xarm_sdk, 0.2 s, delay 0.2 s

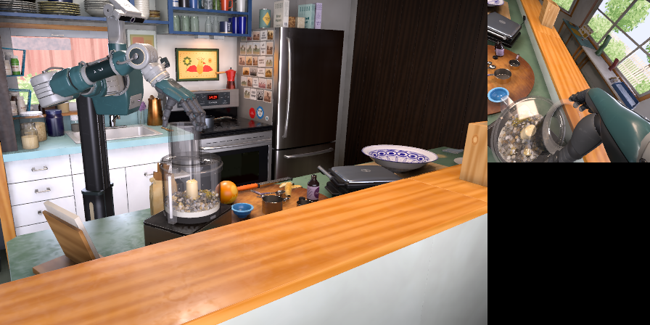R 468 -539 409, 3 6 -100, 99 -15 2, 96, tips 16 -14 122, 22 107 124, 4 99 125, -12 97 122, -28 97 106. Base. Camera 753 -1623 612, -10 96 -27, 99 10 1
arm.set_servo_cartesian([467.6, -539.4, 409.3, 179.1, -3.8, 81.6])
arm.set_gripper_position(850)
arm.move_thumb(16.1, -14.3, 121.7)
arm.move_index(22.1, 106.5, 124.0)
arm.move_middle(4.1, 99.2, 125.5)
arm.move_ring(-12.3, 97.5, 121.6)
arm.move_little(-28.3, 97.3, 105.5)
base.move(0.0, 0.0, 0.0)

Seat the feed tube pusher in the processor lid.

arm.set_servo_cartesian([467.5, -539.9, 407.3, 179.5, -3.8, 81.5])
arm.move_thumb(15.4, -18.7, 118.7)
arm.move_index(22.1, 109.1, 122.1)
arm.move_middle(4.1, 103.1, 125.5)
arm.move_ring(-12.3, 101.5, 121.7)
arm.move_little(-28.4, 101.5, 104.4)
